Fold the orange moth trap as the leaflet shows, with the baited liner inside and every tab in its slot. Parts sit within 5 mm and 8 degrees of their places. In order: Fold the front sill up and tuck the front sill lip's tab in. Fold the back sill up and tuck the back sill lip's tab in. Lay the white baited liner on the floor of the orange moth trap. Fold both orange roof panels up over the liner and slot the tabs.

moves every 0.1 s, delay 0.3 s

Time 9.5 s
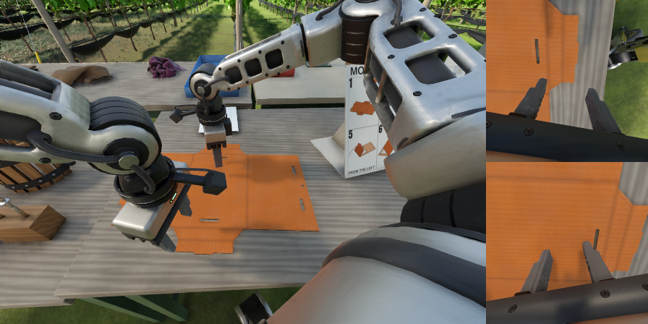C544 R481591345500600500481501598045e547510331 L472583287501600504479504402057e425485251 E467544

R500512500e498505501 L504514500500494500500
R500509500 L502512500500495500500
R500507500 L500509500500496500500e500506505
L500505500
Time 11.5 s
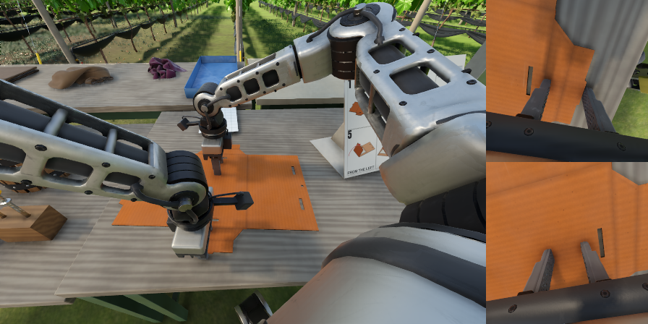C544 R481599346500600500504500600040e546516333 L480600289500600505496505400047e431497263 E467544

hold
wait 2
R502518498 L499502505496500500500
R503519496 L499502505492500500500
L499499505494500500500
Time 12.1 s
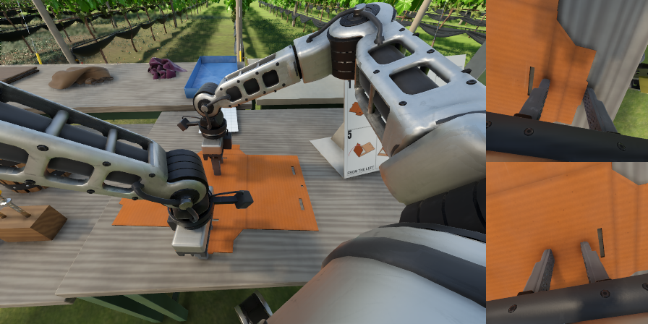C544 R481600346500600500504500600040e546516333 L480600290500600505496505400049e431497263 E467544

L499495507
L499493508501500500500
L499493509503500500497
L499494511
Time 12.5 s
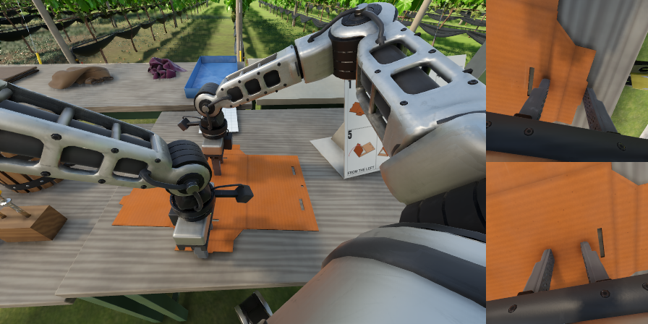C544 R481600346499600501504499600040e546516333 L480598290500600496496496400051e430500264 E467544

L499494513504500500500
L499495514505500500500
L499496514505500499500
L499498514
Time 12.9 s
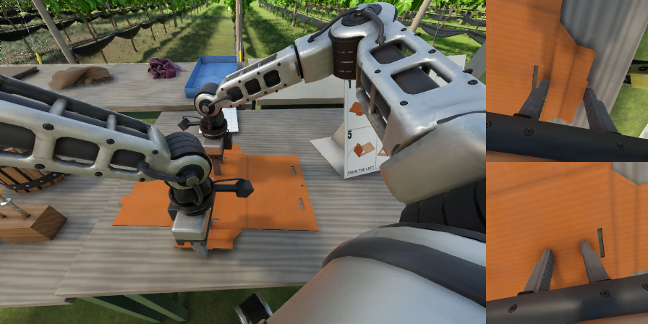C544 R481600346499600501504499600040e546516333 L480596291500600497496497400050e429499264 E467544

L499500514504500500500
L499502514504500500500
L499503513504500500500
L499505512504500500500
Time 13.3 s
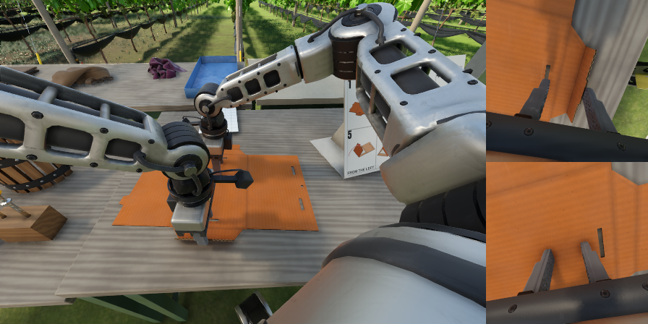C544 R481600346499600501504499600040e546516333 L480593295500600502496502400049e429498263 E467544

L500507511
L500508509
L499508507501500500500
L499507504
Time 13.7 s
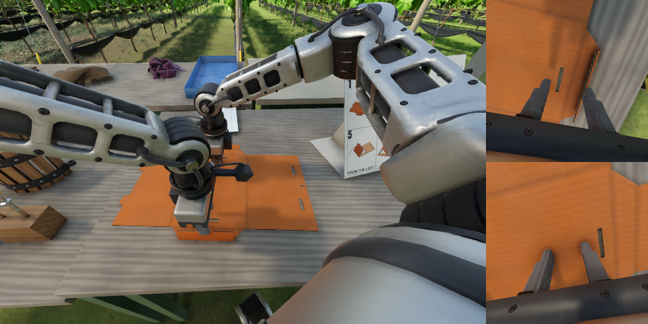C544 R481600345499600501504499600040e546516333 L480593300501600506496506400047e430498263 E467544

hold
hold
hold
hold
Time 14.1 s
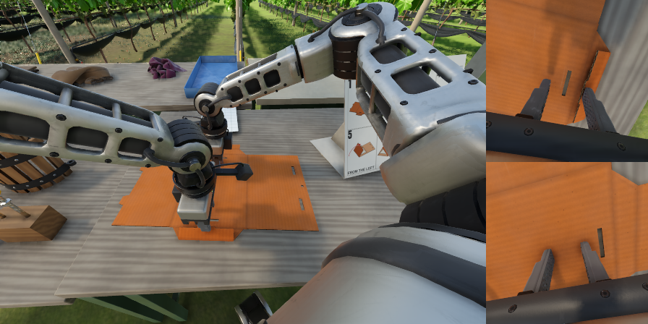C544 R481599345499600501504499600040e546516333 L480595302501600507497507400048e431500264 E467544

hold
hold
L500502502
hold
hold
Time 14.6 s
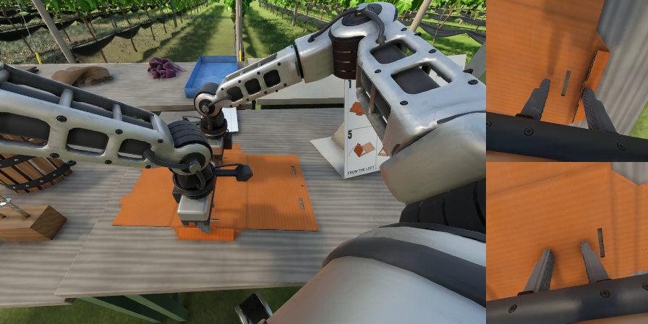C544 R481600345499600501504499600040e546516333 L480595301500600507496507400048e431500264 E467544

hold
L499501494501500500500
L499501485502500500497
L499504482502500500500
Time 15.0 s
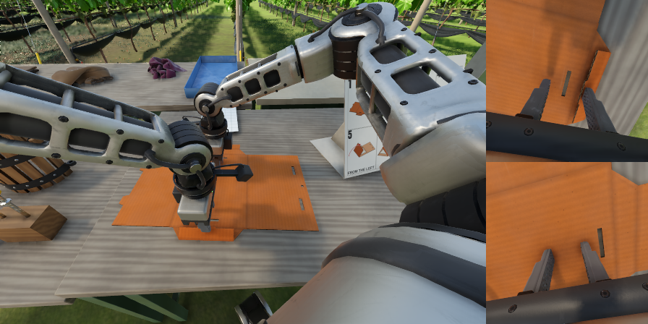C544 R481600345499600501504499600040e546516333 L480595302500600507496507400048e431500264 E467544

L499508483501500500493
L499510490
L499511498500500500500e500506503
L500509504e497510504
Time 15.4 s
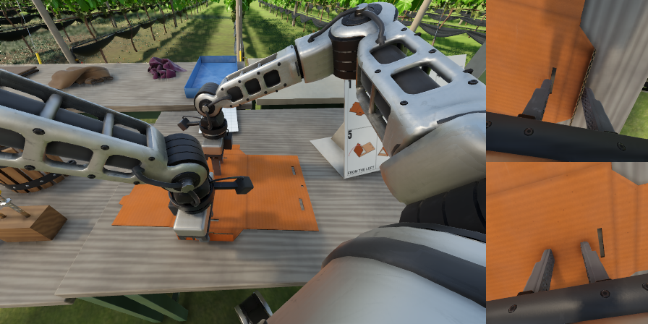C544 R481600345499600501504499600040e546516333 L480597294500599510496510401040e431496262 E467544

L500505507e495510504
L500504509e497508503
L500503511
L500500512
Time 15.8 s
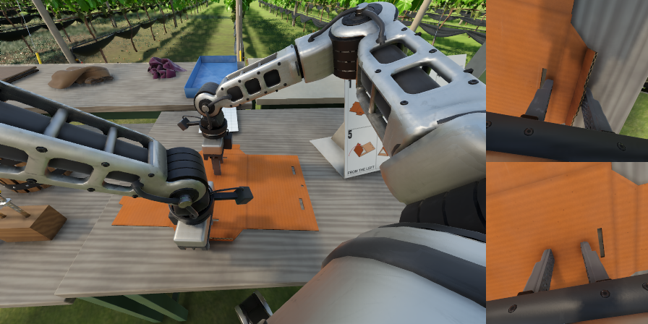C544 R481599346499600501504499600040e546516333 L480599294500600510496510401041e431498263 E467544

L500498507
L500494507
L500491508
L500491509
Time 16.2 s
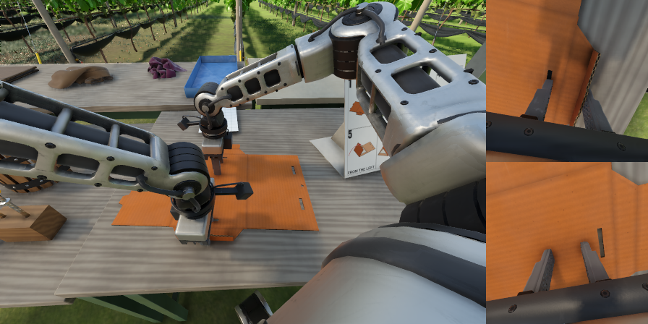C544 R481599346499600501504499600039e546516333 L480599295500600509496509400041e430500264 E467544

L500492510
L500493512
L500495513
L500497514
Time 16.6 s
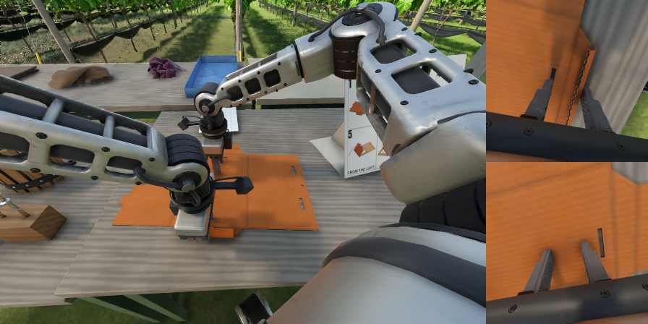C544 R481599346499600501504499600039e546516333 L480595297500600509496509400041e429499263 E467544

L500498515
L500501515
L500504514
L500507512
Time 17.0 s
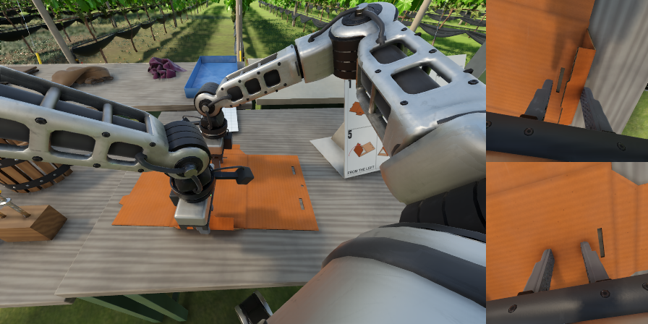C544 R481599346499600501504499600039e546516333 L480593300500600509496509400041e429499263 E467544

L500510510
L500511507
L500511504
L500509499502500500500
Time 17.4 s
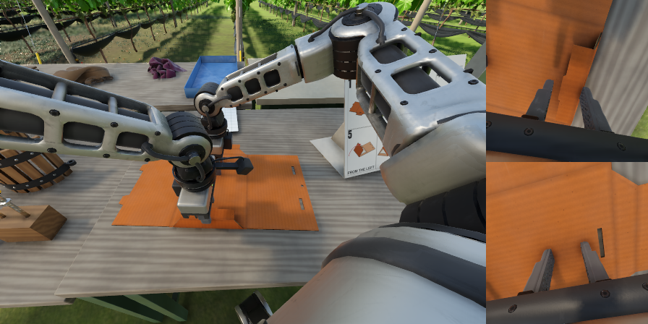C544 R481599345499600501504499600039e546516333 L480593305500599510496510401039e429501264 E467544

L499507494503500500495
L499502497501500500500
L499502498496500500495
L499504498491500500500
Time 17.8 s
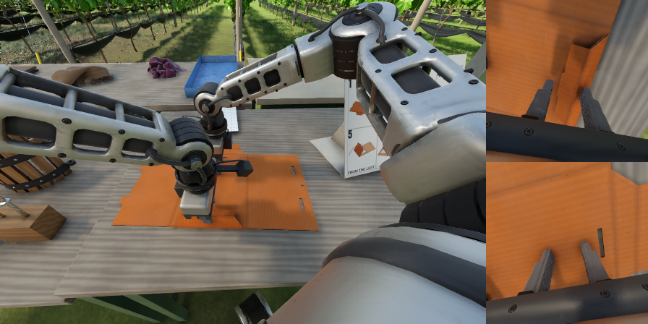C544 R481599345499600501504499600039e546516333 L480595305501599513496513401033e430501264 E467544

L499505498489500501497
L500504497492500501500
L500503496497500500496
L500502496
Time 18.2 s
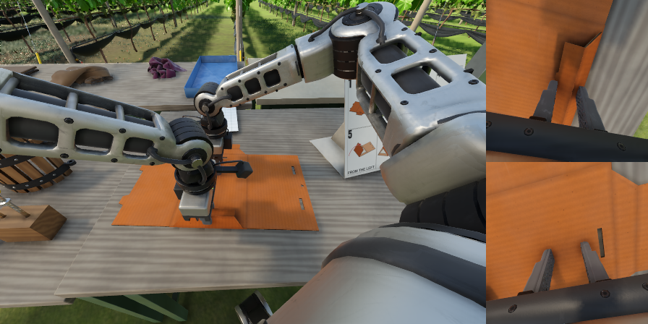C544 R481599345499600501504499600039e546516333 L480596303500600503497503400025e429504266 E467544

L500502496500500500495
L499501495
L499502495500500500492
L499503497
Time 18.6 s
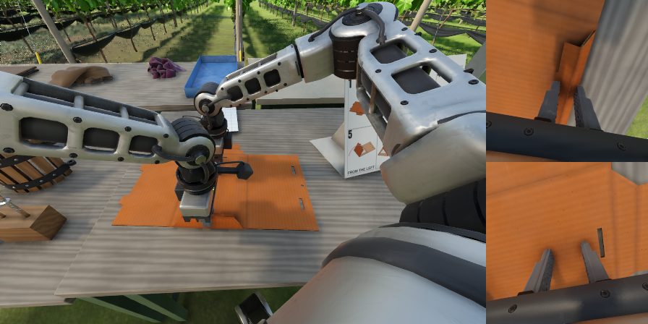C544 R481599345499600501504499600039e546516333 L480596301500600500497500400018e429504266 E467544

L499504500499500500500
L499504501
L499505501
L499505502
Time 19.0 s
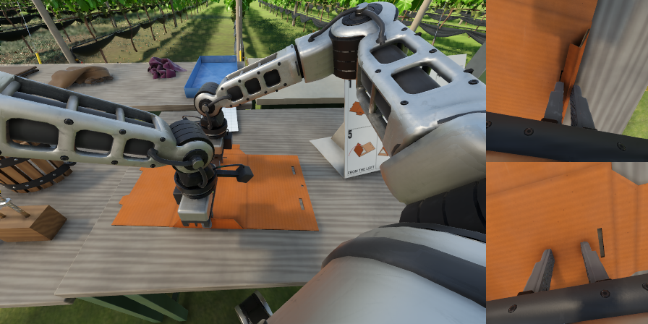C544 R481599345499600501504499600039e546516333 L480596300500600501496501400011e429504265 E467544

L499505503
hold
hold
R502513497499500499500 L500504502500500500506
R502507498 L500502502500500500517
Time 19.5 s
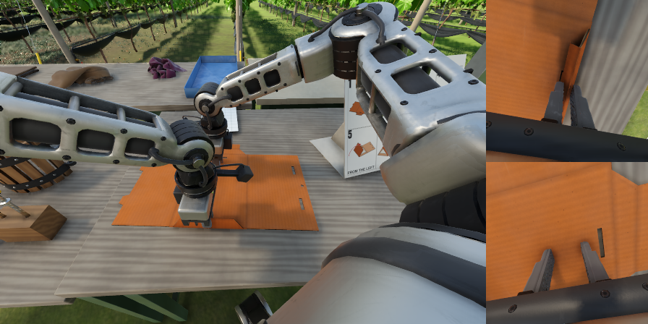C544 R481599346499600501504499600039e546516333 L480596300500600500496500400011e429504266 E467544

R501498499498500499500 L500500501
R500490502498500500503 L500494501500500500506
R500485514 L500486504
R501488526499500500505 L500482510500500500504
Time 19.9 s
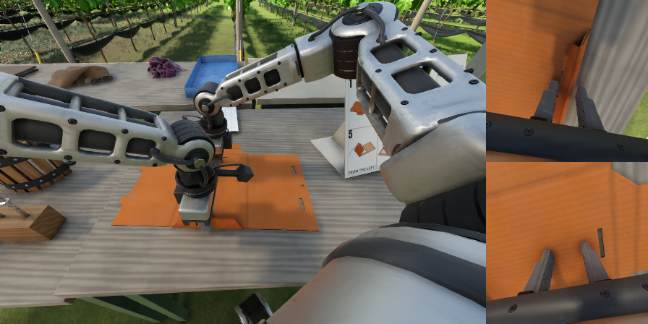C544 R482599345500600500504500600040e547515332 L480596300500600500496500400028e429504265 E467544

R502494535498500500500 L501489522
R502499539498500500508 L501499531
R501501539 L501507529
R501502535499500500500 L501512521
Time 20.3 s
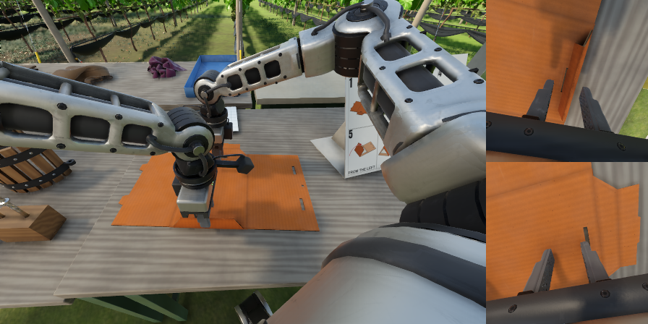C544 R482594353500600497504503600040e546516333 L480590303500600500497500400038e429503265 E467544

R501504525 L500513511
R501505515 L500511504
R500504507 L500506501
R500502502 L500503500
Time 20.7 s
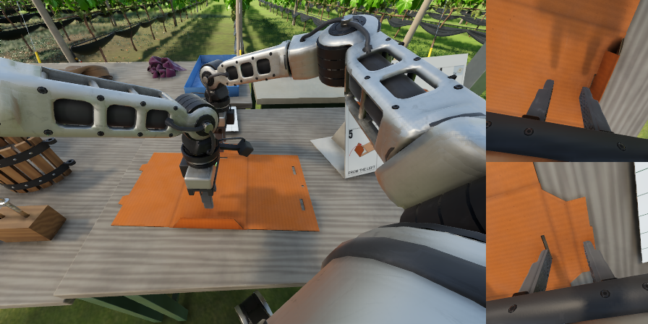C544 R483594367500600495504505600048e542520333 L481593313500600499496499400038e433509268 E467544

hold
hold
hold
hold
